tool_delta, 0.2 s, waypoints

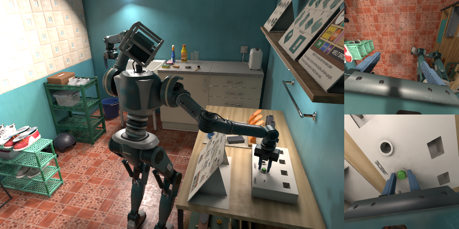R 451 786 993, 0 100 0, 85 0 -53, 30. L -475 458 1847, 0 100 0, 87 0 -49, 110. Base. Camera 870, -1 43 90, 100 3 0

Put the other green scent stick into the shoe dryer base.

R501500491500500500500 L500500500 B501500500
